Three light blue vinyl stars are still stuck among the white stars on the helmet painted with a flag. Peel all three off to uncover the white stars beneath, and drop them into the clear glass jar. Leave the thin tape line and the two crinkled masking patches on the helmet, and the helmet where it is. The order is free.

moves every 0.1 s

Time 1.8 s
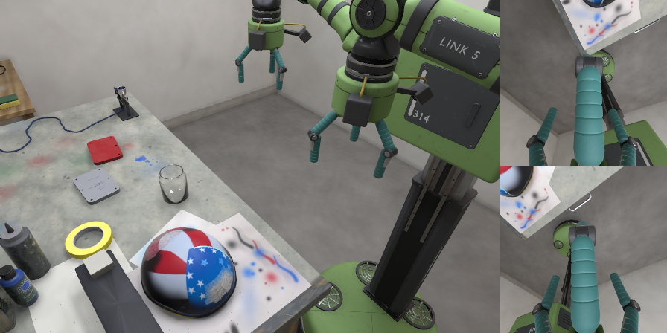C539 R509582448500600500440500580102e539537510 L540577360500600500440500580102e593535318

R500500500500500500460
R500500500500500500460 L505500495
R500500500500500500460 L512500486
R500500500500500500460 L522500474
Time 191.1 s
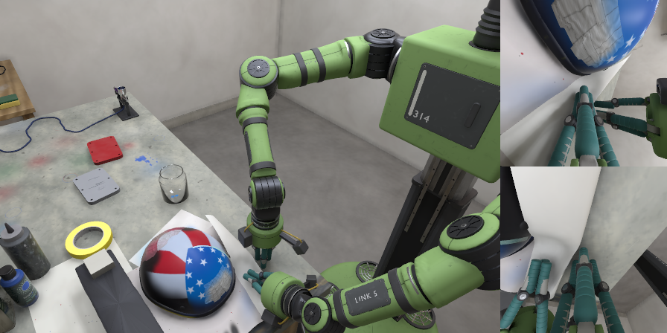C539 R508670378500600500501500600018e504577438 L500669364442547567460412527003e584594327

hold
hold
R499501500
R499502500
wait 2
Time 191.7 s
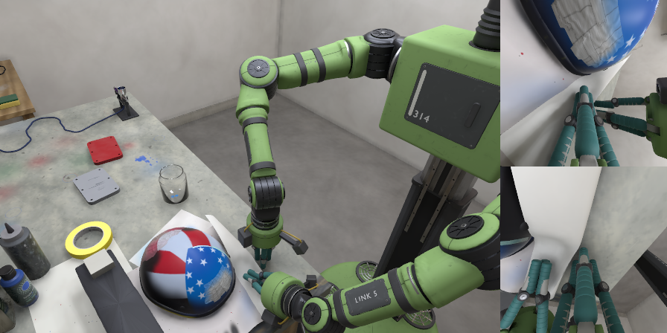C539 R508670378500600500501500600018e504577438 L500669364442547567460412527003e584594327

hold
hold
hold
R500500500
hold
R500499500
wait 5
R499501500
R499502500
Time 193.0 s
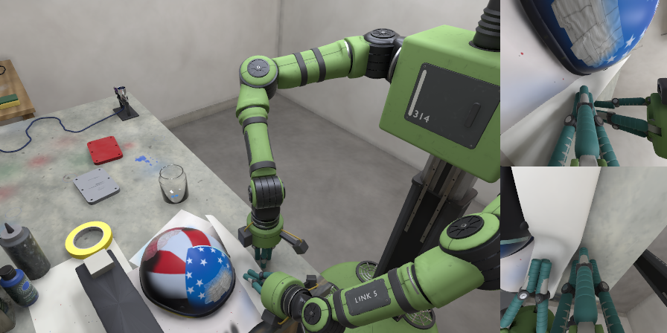C539 R508670378500600500501500600018e504577438 L500669364442547567460412527003e584594327

hold
R500502499
hold
hold
R501500499
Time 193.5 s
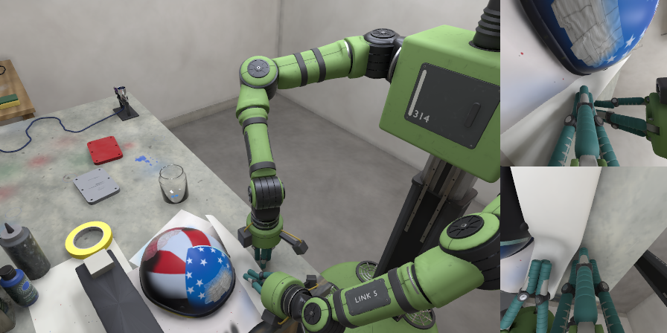C539 R508670378500600500501500600018e504577438 L500669364442547567460412527003e584594327

Re500497497
hold
R500499500
R499499500
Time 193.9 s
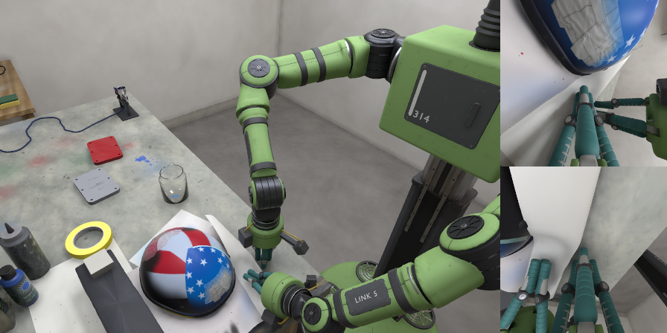C539 R508670378500600500501500600018e504577437 L500669364442547567460412527003e584594327

hold
hold
hold
R499499500
R499498500
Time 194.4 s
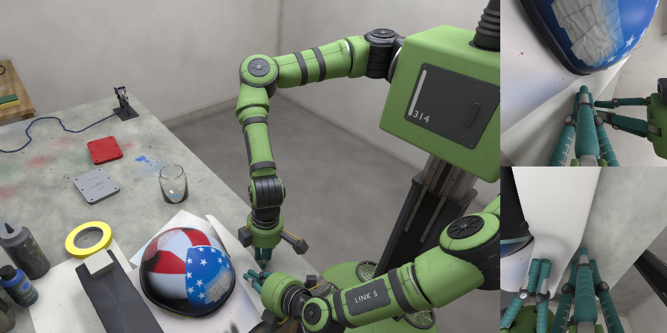C539 R508670378500600500501500600018e504576437 L500669364442547567460412527003e584594327

R499498504501500500500
R498498508502500501500
R497499512503500501500
R497500514504500502500
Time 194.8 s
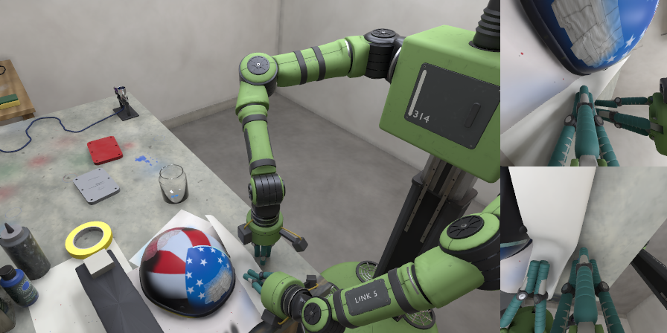C539 R508669380499600502501498600018e504576438 L500669364442547567460412527003e584594327

R497500515
R497500514503500502500
R497501510
R498502506
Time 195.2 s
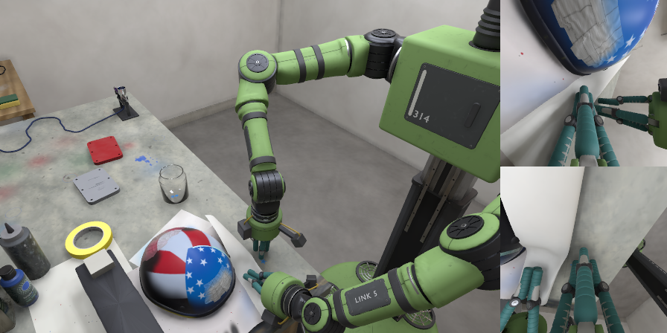C539 R507669384498600504501496600018e504575440 L500669364442547567460412527003e584594327

R499502502501500500500
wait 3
R500501500
R501501500
hold
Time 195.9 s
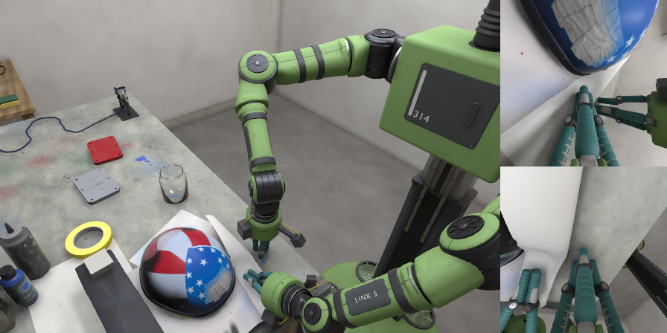C539 R507670385498600505501495600018e504575440 L500669364442547567460412527003e584594327

hold
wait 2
R500501499
R500502499
hold
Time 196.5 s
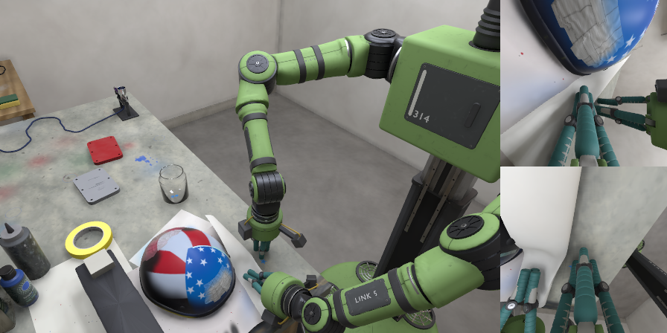C539 R507670384498600505501495600018e504575440 L500669364442547567460412527003e584594327

R499503499
R499504500
R499505500
hold
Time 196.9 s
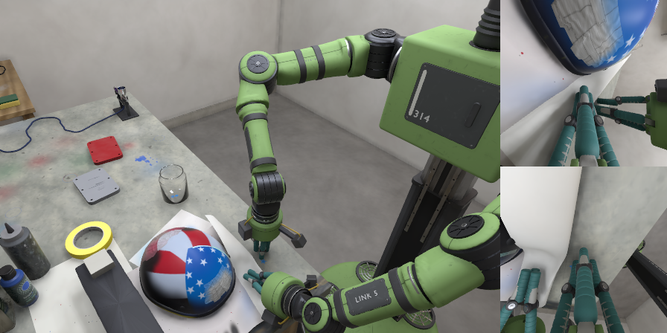C539 R507670384498600505501495600018e504575440 L500669364442547567460412527003e584594327

hold
hold
R499503501
R499502501
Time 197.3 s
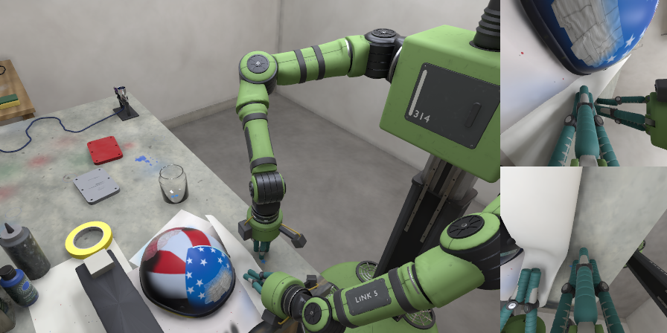C539 R507670384498600504500496600017e504575440 L500669364442547567460412527003e584594327

R499500501
R499499501
hold
hold
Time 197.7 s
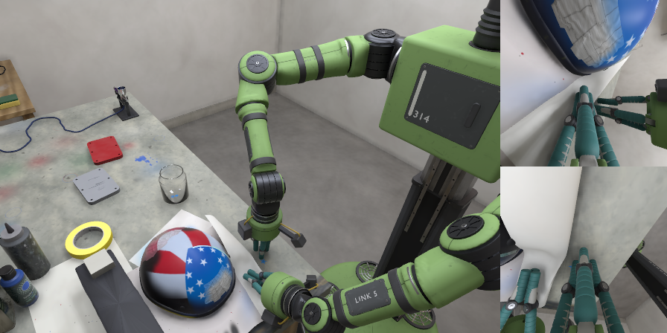C539 R507670385498600505501495600018e504575440 L500669364442547567460412527003e584594327

R500499500
hold
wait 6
R500500496
R501500494
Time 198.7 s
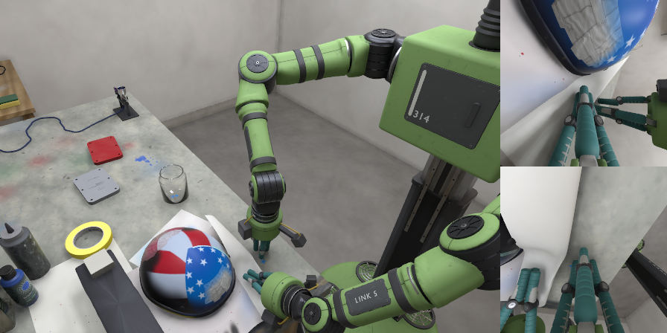C539 R507670384498600505501495600018e504575440 L500669364442547567460412527003e584594327

hold
R501501496
hold
hold
hold
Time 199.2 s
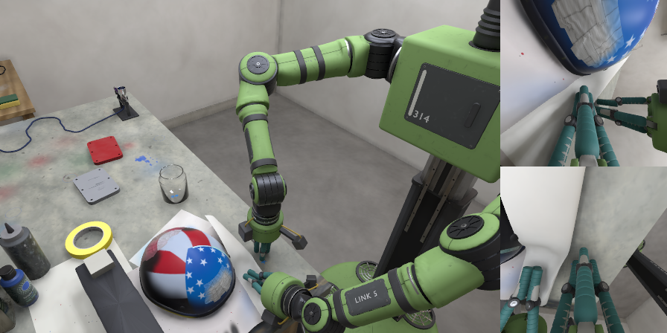C539 R508670383498600505501495600018e504575439 L500669364442547567460412527003e584594327

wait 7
R500501500
hold
hold
hold
hold
R500501500
hold
hold
R500502500
hold
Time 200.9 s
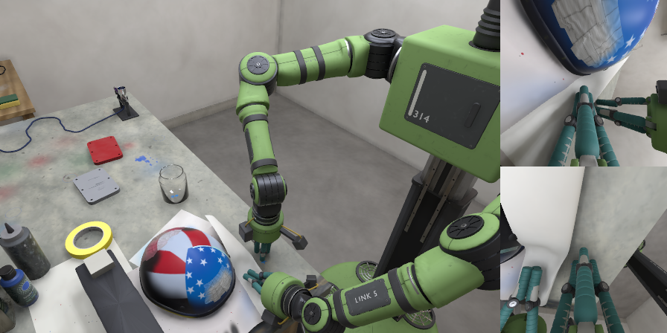C539 R508670383498600505501495600018e504575439 L500669364442547567460412527003e584594327

hold
R500503500
hold
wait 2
R500504500
